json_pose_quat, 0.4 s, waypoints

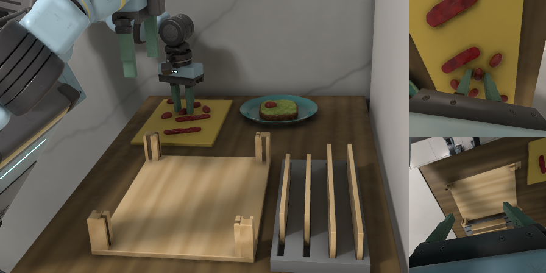R 430 45 293, 0 0 -100, 0 100 0, 110. L 358 518 26, 1 0 -100, -94 34 -1, 29. Base. Camera 765 -873 557, -23 89 -39, 97 22 -6
{"right": {"position": [0.430, 0.045, 0.293], "rotation": [0.000, 0.000, 1.000, 0.000], "gripper": 0.110}, "left": {"position": [0.358, 0.518, 0.026], "rotation": [0.004, -0.575, 0.818, -0.003], "gripper": 0.029}, "base": [0.000, 0.000, 0.000]}

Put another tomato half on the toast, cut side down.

{"left": {"gripper": 0.022}}
